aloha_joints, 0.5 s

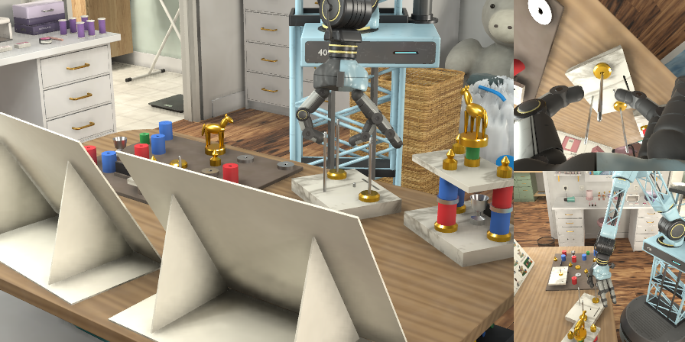R joints 25 31 29 125 -48 23 -46, 630 -20 104, 19 -5 -98, 1 100 -5, 50, tips 0 -37 159, 30 125 157, 0 36 161, -30 125 157. Torso joints 505. Camera 2351 1 659, -94 -10 -34, -10 99 -2
[0.436, 0.539, 0.502, 2.187, -0.845, 0.403, -0.810, 0.33, 0.000, -0.037, 0.159, 0.030, 0.125, 0.157, 0.000, 0.036, 0.161, -0.030, 0.125, 0.157, 0.505]

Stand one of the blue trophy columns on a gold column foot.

[0.553, 0.549, 0.678, 2.049, -0.617, 0.748, -1.042, 0.31, 0.000, -0.035, 0.158, 0.030, 0.124, 0.157, 0.000, 0.033, 0.160, -0.030, 0.125, 0.157, 0.505]
